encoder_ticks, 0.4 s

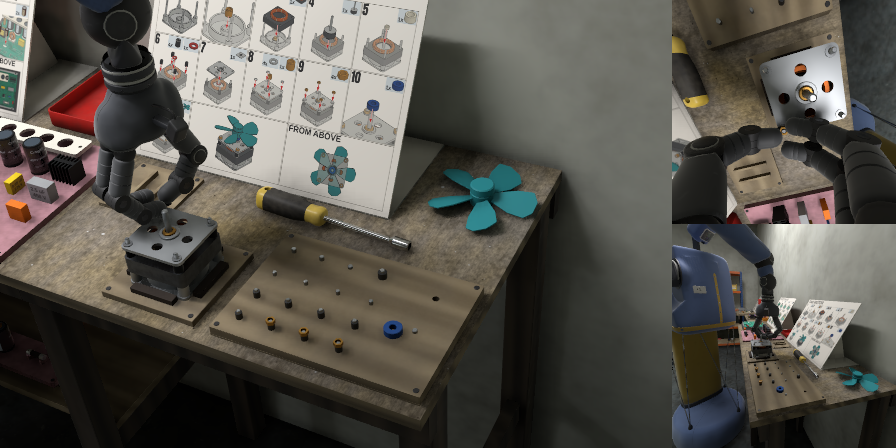R joints 117 13 -114 118 -63 15 -25, 596 62 61, -1 0 -100, -79 -62 1, 0, tips 0 -14 159, 15 11 160, -15 8 158. Torso joints 574. Camera 787 -917 766, 2 79 -62, 99 -9 -7
3374,2195,750,3395,1334,2217,1766,0,0,-14,159,15,11,160,-15,8,158,574

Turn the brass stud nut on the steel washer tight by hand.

3339,2208,791,3384,1286,2204,2272,0,0,-6,155,15,4,157,-15,4,157,574
